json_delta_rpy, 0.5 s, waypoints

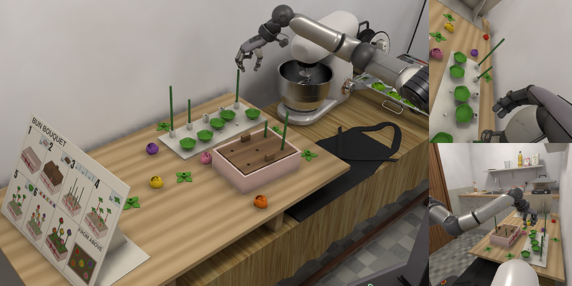R 360 -632 333, 0 1 -100, 92 -40 -1, 28, tips 13 19 105, 20 59 105, 5 60 105, -8 34 56. Base. Camera 1140 714 1167, -35 -72 -59, -91 42 2

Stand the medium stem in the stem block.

{"arm": {"position": {"x": -4.9, "y": -73.8, "z": -21.8}, "rotation": {"roll": -0.9, "pitch": 0.1, "yaw": 0.8}, "thumb": {"thumb_x": 0.2, "thumb_y": 0.1, "thumb_z": 0.0}, "index": {"index_x": -0.3, "index_y": 0.5, "index_z": 0.0}, "middle": {"middle_x": 0.0, "middle_y": 0.2, "middle_z": 0.0}, "ring": {"ring_x": 0.0, "ring_y": 0.0, "ring_z": 0.1}}, "base": {"forward": 0.0, "left": -0.1, "turn_left": 0.0}}
